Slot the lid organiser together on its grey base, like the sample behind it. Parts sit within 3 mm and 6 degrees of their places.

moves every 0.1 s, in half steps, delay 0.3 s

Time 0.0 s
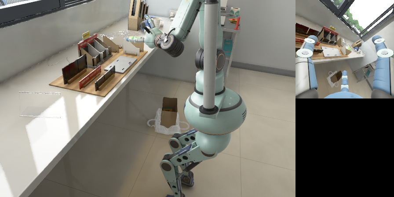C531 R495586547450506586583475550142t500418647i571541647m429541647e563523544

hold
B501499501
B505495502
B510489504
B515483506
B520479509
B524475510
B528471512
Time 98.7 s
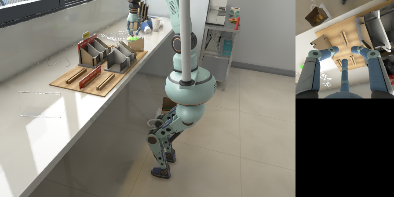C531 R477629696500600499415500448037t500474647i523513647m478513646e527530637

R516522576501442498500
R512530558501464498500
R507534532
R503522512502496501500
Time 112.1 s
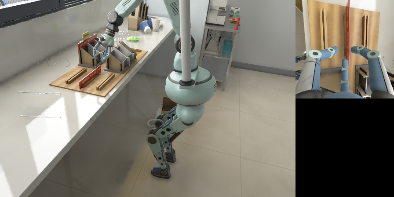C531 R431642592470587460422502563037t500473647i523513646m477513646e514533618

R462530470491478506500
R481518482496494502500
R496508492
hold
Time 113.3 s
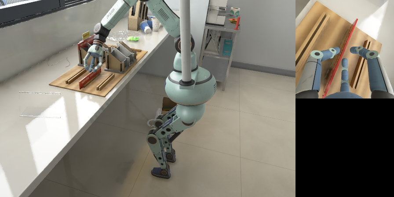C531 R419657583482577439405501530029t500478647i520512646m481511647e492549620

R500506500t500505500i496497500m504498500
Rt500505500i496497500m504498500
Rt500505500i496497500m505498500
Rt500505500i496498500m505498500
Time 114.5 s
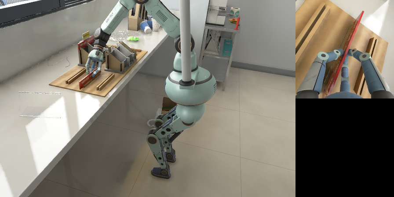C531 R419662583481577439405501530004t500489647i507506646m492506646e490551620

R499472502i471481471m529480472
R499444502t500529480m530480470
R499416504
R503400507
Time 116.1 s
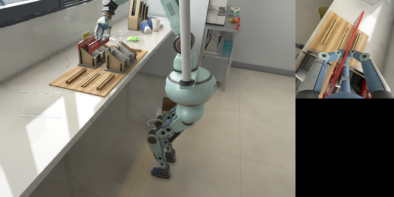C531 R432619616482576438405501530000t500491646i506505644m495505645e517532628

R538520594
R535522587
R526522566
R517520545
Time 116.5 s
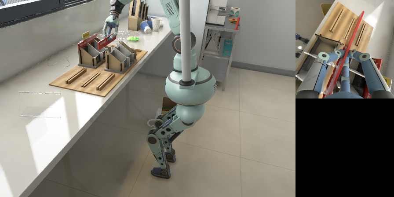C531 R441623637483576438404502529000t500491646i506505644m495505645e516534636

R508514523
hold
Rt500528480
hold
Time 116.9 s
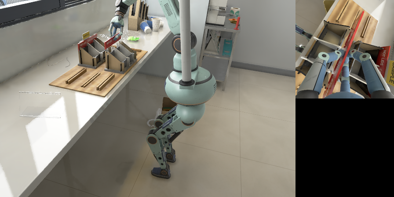C531 R446627650483576438404502529000t500491646i506505644m495505645e515537641

hold
R502504497
R504508495498502499500
R504508495
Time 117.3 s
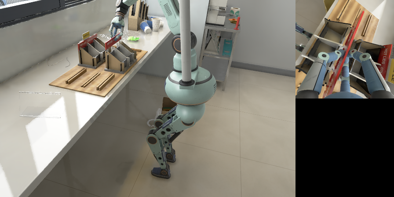C531 R446627650483577438404502529000t500491646i506505644m495505645e515537641

R501508498
R500510500
R500510500
R500510500
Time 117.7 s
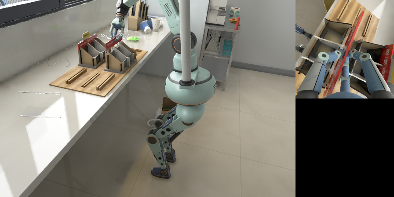C531 R447629649483576438405503530000t500491646i506505644m495505645e515537641

R500510500
R500510500
R500512500
R500512500
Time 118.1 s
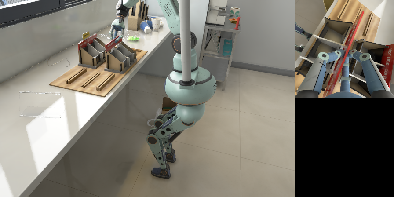C531 R447631649483576438405503530000t500491646i506505644m496505645e514538641

R500512500
R500512500
R500514500
R500514500
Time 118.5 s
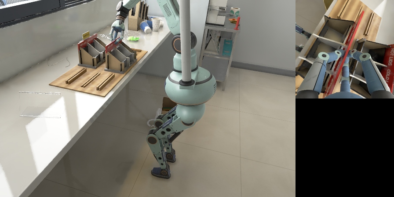C531 R447634649483576438405503530000t500491646i506505644m496505645e513538642

R501512498
R501510498
R500510500
R500512500
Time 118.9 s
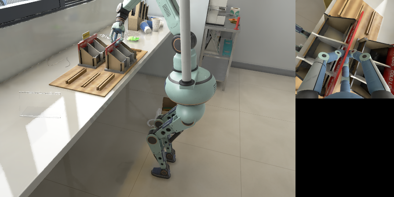C531 R447636649483576438405503530000t500491646i506505644m496505645e512539643

hold
R500510500501500498500
hold
hold
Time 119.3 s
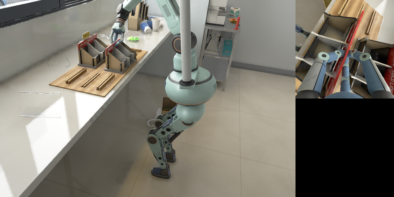C531 R447637649483576438405503530000t500491646i506505644m496506644e512539643

Rt500521487i478485482m522485481
R498508499t500506497i493495496m507495496
Rt500499500i501500500m499501500
Rt500497500i502502500m497502500
Rt500495500i504502500m495503500
Rt500494500i505502501m493502501
Rt500494500i505501501m493501501
Rt500497500i504501501m494500501
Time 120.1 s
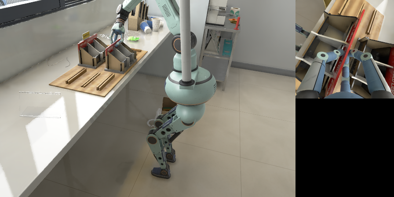C531 R447638649483577438405503530007t500487646i509507645m493508645e512540643

R502486504t500490500i512506501m488505501
R505464511t500481501i519510501m481510501
R510438517t500482500
R519416518
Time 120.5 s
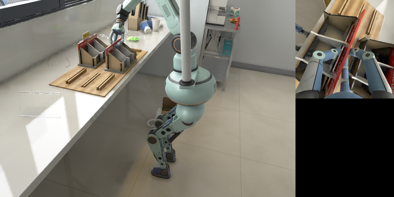C531 R447637650483577438405503530021t500480646i515509646m485509646e512539643

R534412515m495503500
R548422502
R551438495
R543456492
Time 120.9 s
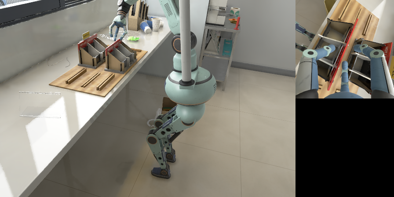C531 R451621653483577438405503530057t500463646i531518647m469518647e519534639

R526476494
R512490497
hold
hold
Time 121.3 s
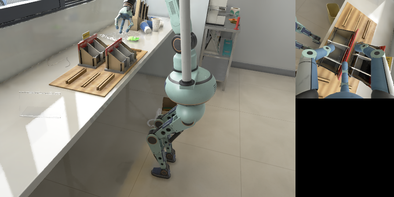C531 R460611652483577438405503530058t500462646i532518647m468519647e527529634

hold
hold
hold
hold
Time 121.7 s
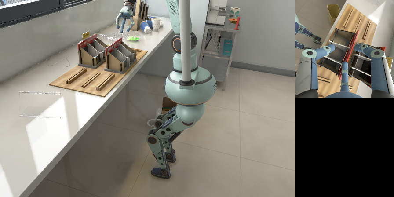C531 R461611652483577438405503530058t500462646i532518647m468519647e527529633

hold
hold
hold
hold
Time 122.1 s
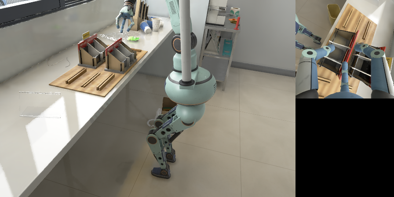C531 R461611652483577438405503530058t500462646i532518647m468519647e527529634

done
